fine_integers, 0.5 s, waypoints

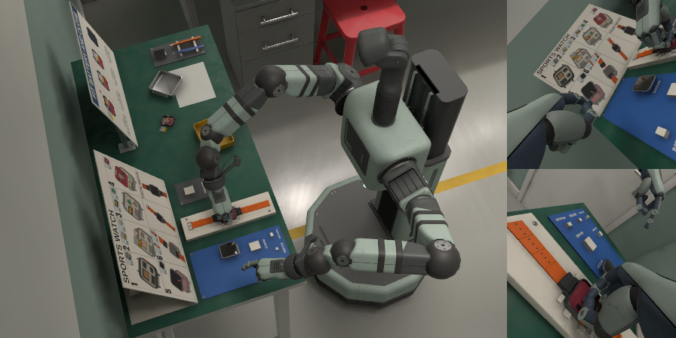R 553 8 22, 1 0 -100, 9 100 1, 0, tips 15 35 89, 16 43 89, 6 37 57, -8 34 51. L 537 257 101, 28 -12 -95, -86 41 -30, 0, tips 28 -65 79, 24 -92 102, 5 -34 53, -9 -32 49. Base. Camera 701 841 1647, -15 -50 -85, -92 38 -6
55256,791,2230,1430,31276,76,0,1473,3495,8854,1631,4301,8919,572,3671,5689,-809,3378,5095,53731,25744,10105,-15694,24920,-3812,0,2779,-6545,7943,2410,-9188,10175,469,-3383,5333,-860,-3183,4909,0,0,0

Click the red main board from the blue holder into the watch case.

55206,681,-34,1485,31430,-127,30,2168,6487,6169,2328,1803,6433,572,3725,5327,-809,3433,4840,53890,25752,10012,-15707,24938,-3791,0,2772,-6507,8002,2419,-9206,10169,466,-3385,5323,-853,-3180,4969,16,3,4
